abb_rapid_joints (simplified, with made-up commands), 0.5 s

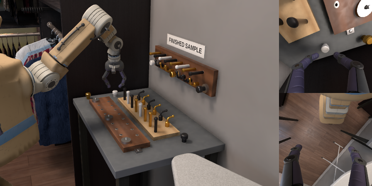R joints 162 5 -118 89 -77 68 75, 324 -122 1105, 0 0 -100, 0 100 0, 126, tips 0 -74 146, 0 74 147. L joints 156 38 74 96 38 35 146, -1 724 923, -13 15 -98, -77 -64 0, 40, tips 0 31 146, 0 -26 146. Torso joints 380. Base. Camera 919 -323 1423, -55 75 -36, 81 59 1
T_ROB_R: MoveAbsJ [161.5,4.8,-117.7,88.8,-76.5,67.7,74.6], v10, fine, tool0;
T_ROB_R: g_MoveTo 126.1;
T_ROB_R: Set_thumb [0.0,-74.4,146.1];
T_ROB_R: Set_index [0.0,73.6,146.7];
T_ROB_L: MoveAbsJ [156.5,38.3,74.5,96.0,38.1,34.7,145.8], v10, fine, tool0;
T_ROB_L: g_MoveTo 39.9;
T_ROB_L: Set_thumb [0.0,30.6,145.9];
T_ROB_L: Set_index [0.0,-25.9,146.2];
Set_torso [380.5];
Set_base [0.0,0.0,0.0];

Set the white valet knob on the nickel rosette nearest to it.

T_ROB_L: MoveAbsJ [154.4,41.3,77.2,97.5,36.7,30.0,145.2], v80, fine, tool0;
T_ROB_L: g_MoveTo 40.3;
T_ROB_L: Set_thumb [0.0,28.8,146.0];
T_ROB_L: Set_index [0.0,-28.1,146.6];
